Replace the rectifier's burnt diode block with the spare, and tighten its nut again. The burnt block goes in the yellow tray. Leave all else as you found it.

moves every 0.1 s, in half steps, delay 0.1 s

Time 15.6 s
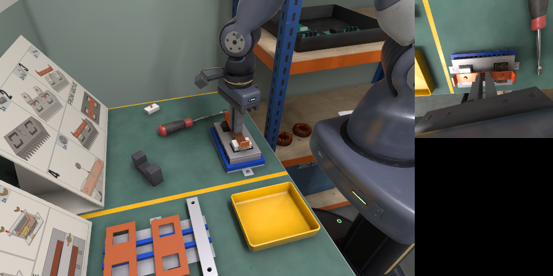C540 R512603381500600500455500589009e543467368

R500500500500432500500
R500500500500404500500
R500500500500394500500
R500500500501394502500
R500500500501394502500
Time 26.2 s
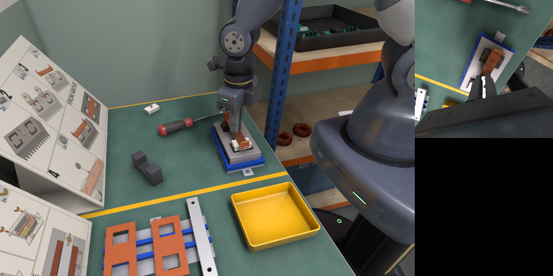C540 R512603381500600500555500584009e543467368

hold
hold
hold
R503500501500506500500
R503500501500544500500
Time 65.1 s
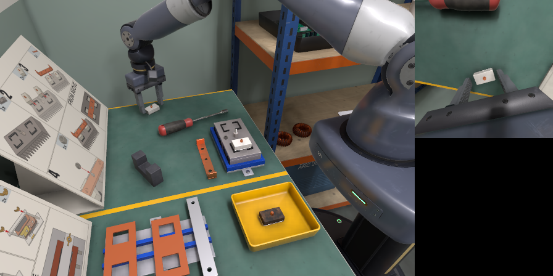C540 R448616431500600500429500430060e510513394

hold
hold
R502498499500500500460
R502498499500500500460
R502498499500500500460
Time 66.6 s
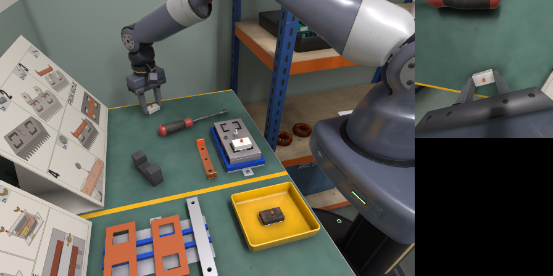C540 R448617431500600500429500430043e510514394

R502436499500504500500
R507416495498510501500
R524418484500514500500
R545436472500516500500
R568462459500518500500
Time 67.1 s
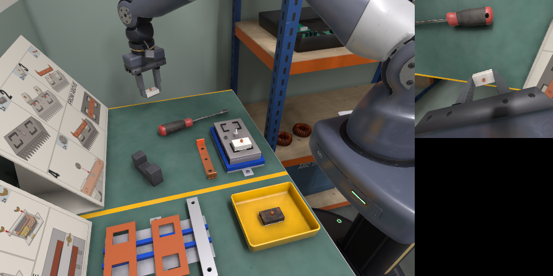C540 R452599428500600500423500436043e515503391

R583484449499518498500
R592496444499520498500
R592498444499520498500
R592498444500520500500
R590498444500520500500
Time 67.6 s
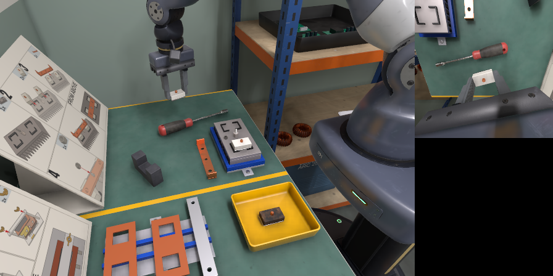C540 R477596413500600500412500452043e530480382

R592498444499520498500
R592498444499520498500
R592498444499520498500
R590498444500520500500
R580508450500518500500
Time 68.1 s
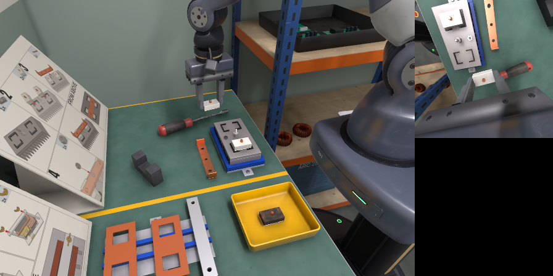C540 R499596399500600500405500468043e540470375

R562520461499514498500
R536532478499510498500
R514536492
R504524499
hold
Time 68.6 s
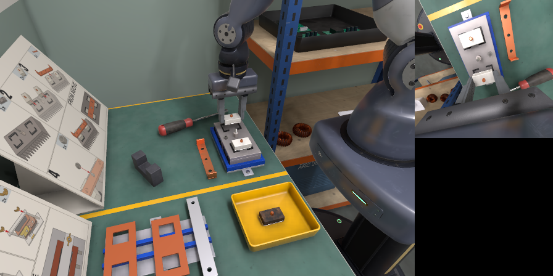C540 R510603391500600500403500477043e543468373

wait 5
R500500500
hold
hold
hold
R500504500
R501510502
R501514502500498500500
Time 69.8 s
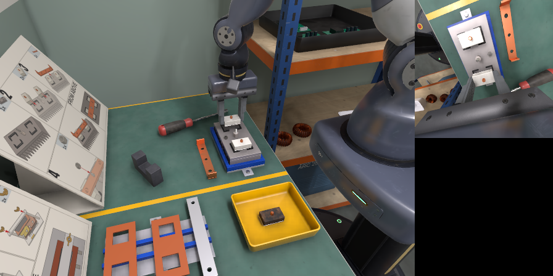C540 R510604392500600500403500477043e541469374

R500514500
R500512500
R500510500
R500506500
hold
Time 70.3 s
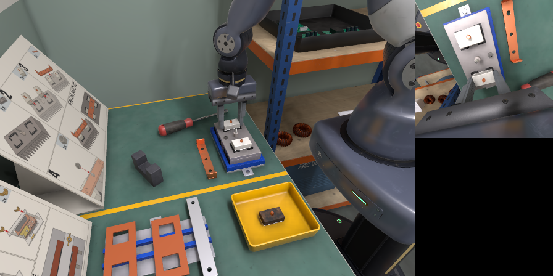C540 R510607392500600500403500476043e539471376

hold
R500504500500500500513
hold
hold
hold
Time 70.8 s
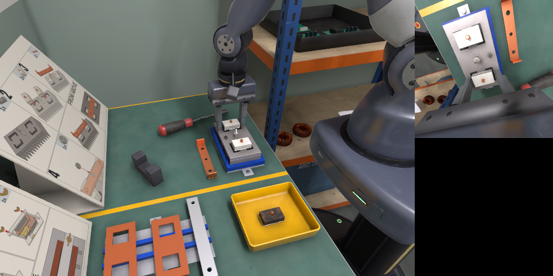C540 R509608392500600500403500476056e538472376

hold
hold
R502486499
R499472498
R495454493
R487446483500500500480
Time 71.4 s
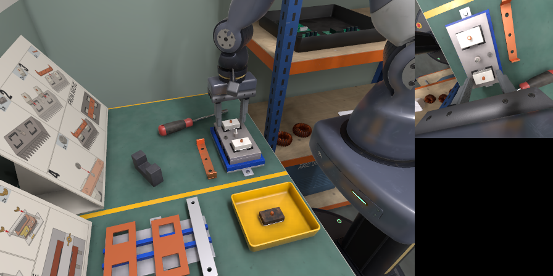C540 R509604392500600500403500476056e540470375

R470458460
R453478439
R443494428
R443504428498502501500
R453528439
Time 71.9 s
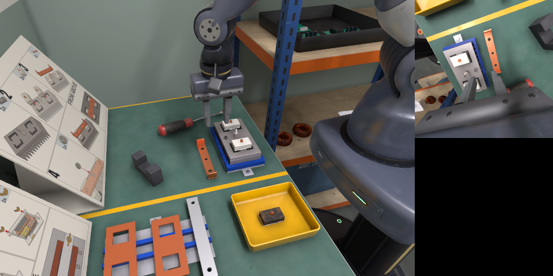C540 R498596378500600501403500476036e542467365

R469548458
R483552479
R495542493
R500522500
R503506501500500500500
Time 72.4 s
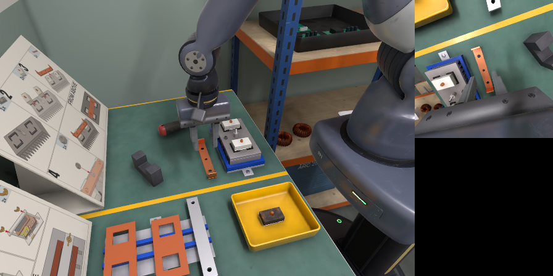C540 R492608370500600500403500477036e530474362

hold
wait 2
R500516500
R501532502
R501540502
R503540501
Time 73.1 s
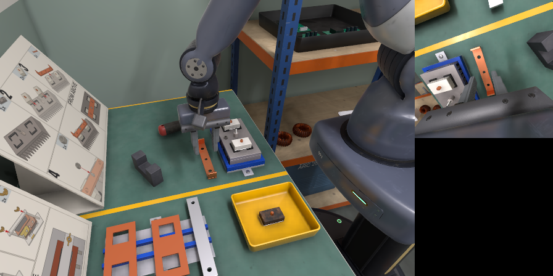C540 R492611370500600500403500477036e527476363

R502532499
R502520499
hold
hold
R501500502500500500464
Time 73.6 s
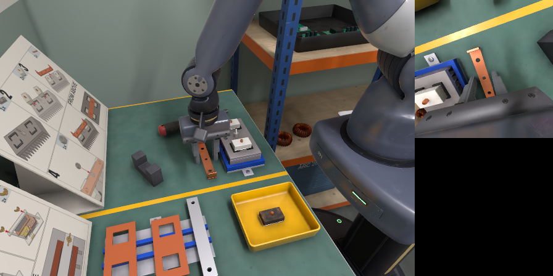C540 R492618370500600500403500477036e522481364

hold
hold
R502498499
hold
hold
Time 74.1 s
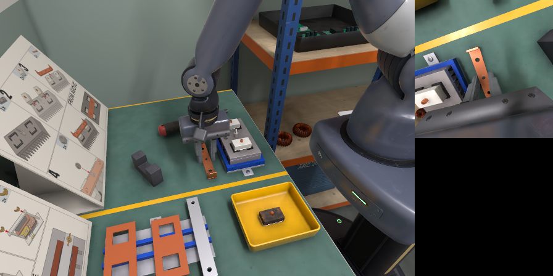C540 R492618370500600500403500477022e522481364

hold
R500486500
R500468500
R502442499
R503420501
R506416504
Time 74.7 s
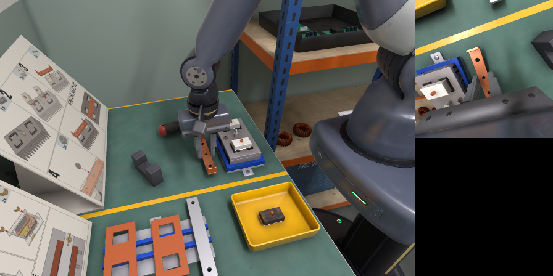C540 R492612370500600500403500477022e527477363

R516426509
R542448525
R568472538
R577494544
R574510542
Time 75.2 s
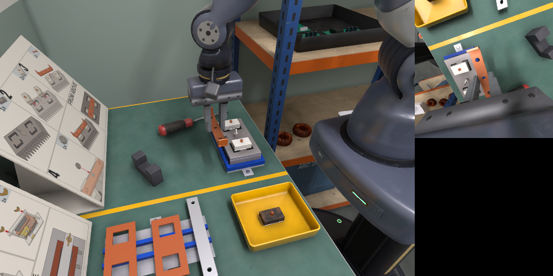C540 R501596375500600500403500477022e544466363

R552524529
R525528514
R508518503
R503506501
hold
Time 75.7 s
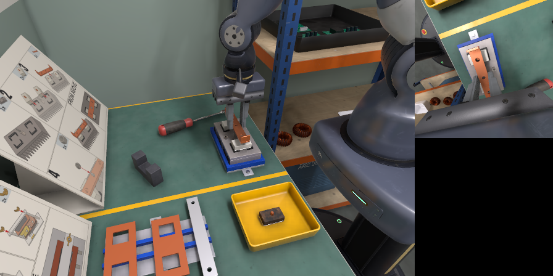C540 R512601381500600500403500477022e545466367

hold
hold
R500504500
R501508502500498500500
R501512502
R500512500
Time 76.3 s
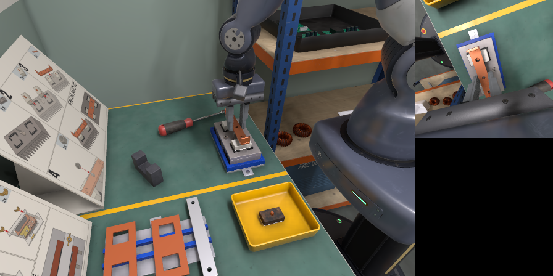C540 R512602382500600500403500476022e544467368

R500512500
R500510500
hold
hold
R502502499501500502510
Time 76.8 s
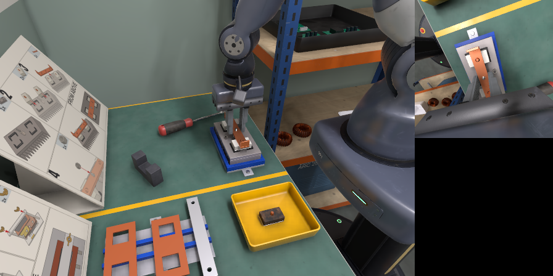C540 R512605382500600500403500476022e541468369

R502502499501500502509
R502500499500500500500
hold
hold
hold
R500486500
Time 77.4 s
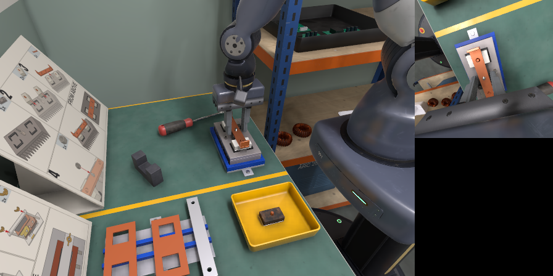C540 R512605382500600500403500476031e541468369

R500474500500494500500
R498476501500466500500
R496482500500436500487
R490488497500420500500
R485492495500416500500
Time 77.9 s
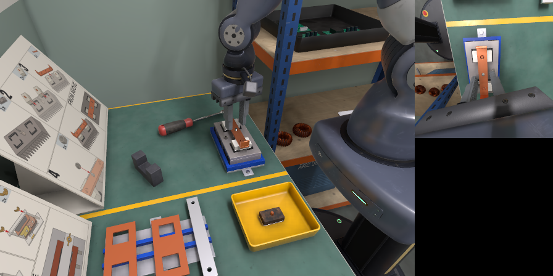C540 R511600382500600500416500446025e545466367

R483498496500416500500
R485500495500418500500
R485500495500416500500
R485502495501416502500
R486506497501418502500
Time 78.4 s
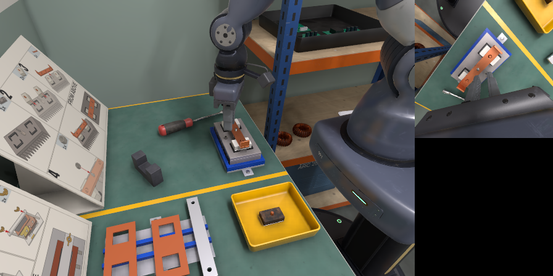C540 R507599380500600500479500402018e544466366

R490508497500424500500
R496506500500452500500
R500502500
hold
hold
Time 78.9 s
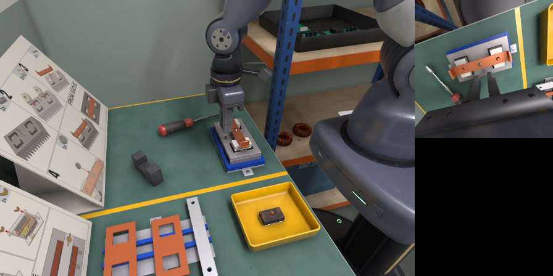C540 R505601380500600500523500403018e541467366

hold
R503520501500498500500
R503538501
R503538501
R502526499
R502512499
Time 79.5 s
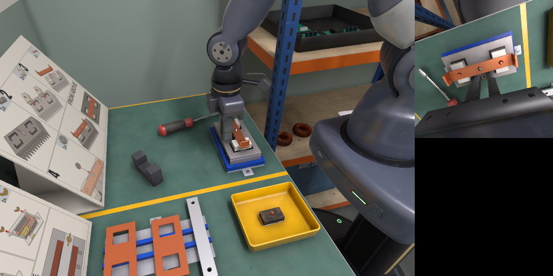C540 R506607380500600500524500403018e536471368

hold
hold
R500498500500500500482
hold
hold
hold
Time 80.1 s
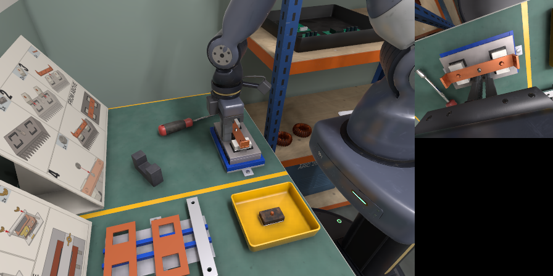C540 R505608380500600500524500403009e535472369

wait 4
R503480501
R501462502500496500500
R500464500500472500500
R502476499500442500500
R504482500500420500500
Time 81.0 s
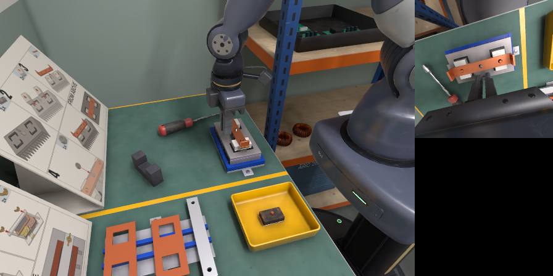C540 R505603380500600500532500405009e540468367

R507486502500408500500
R512490504500404500500
R515496505500402500500
R515498505500402500500
R514498503500402500500
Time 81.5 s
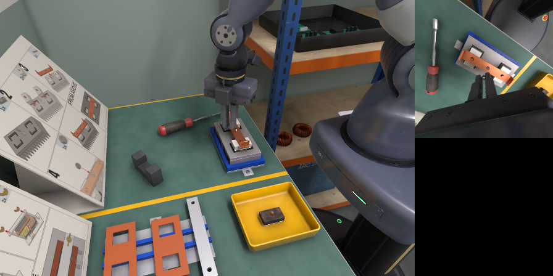C540 R508600381500600500595500469009e544466367

R516500502500402500500
R517502504501402502500
R512504504501400502500
R508508503500408500500
R504506500500442500500
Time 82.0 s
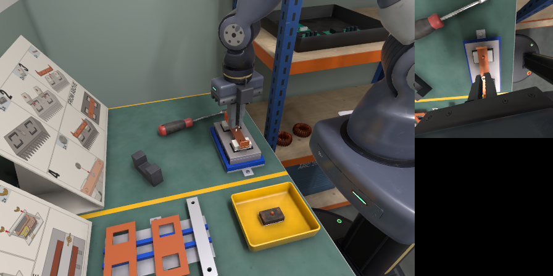C540 R512600381500600500587500550009e545466367

R502502499
hold
R502500499500500500500
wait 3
R500500500
R500504500
R502506499
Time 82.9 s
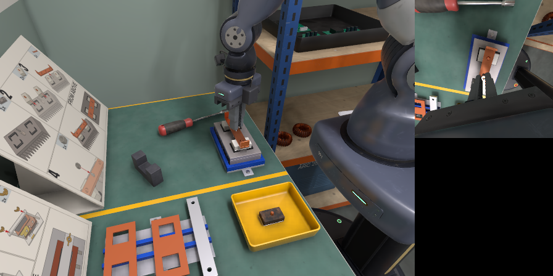C540 R512601381500600500571500570009e544466368

R502504499
R502504499
R502504499499498498500
hold
R502502499
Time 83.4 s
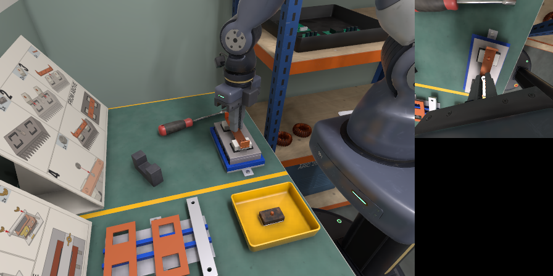C540 R512602381500600500571500570009e544467368

hold
hold
R502502499500544500500
R502502499500588500500
R502502499499604498500
R502502499499604498500
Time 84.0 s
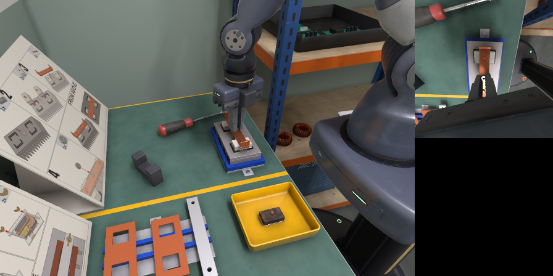C540 R512602381499600500589500545009e544467368

R502502499499604498500
R502502499499606498500
R502502499500606500500
R502502499500606500500
R502502499499606498500
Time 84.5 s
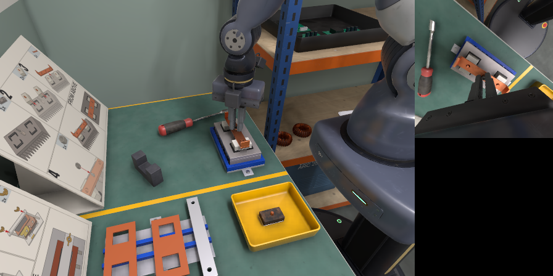C540 R512602381500600500587500451009e544467368

R502502499499606498500
R502502499499606498500
R502502499500606500500
R502502499500606500500
R502502499499606498500
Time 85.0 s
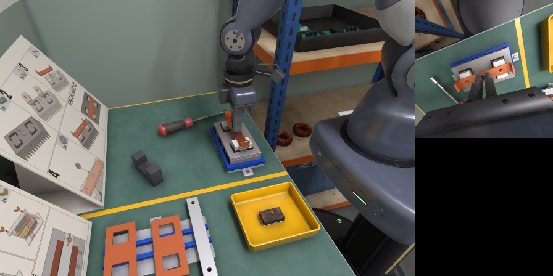C540 R512602381500600500508500400009e543467368

R502502499499606498500
R502502499500604500500
R502502499500604500500
R502502499500608500500
R502502499499606498500
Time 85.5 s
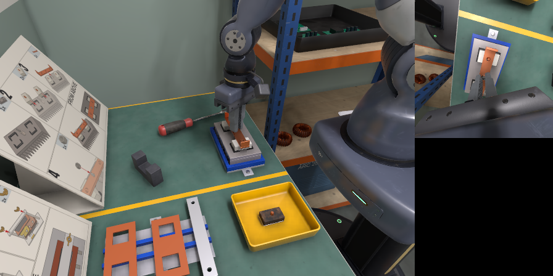C540 R512602381500600500416500445009e543467368

R502502499497606499500
R502502499500606500500
R502502499500606500500
R502502499500604500500
R502502499499604498500
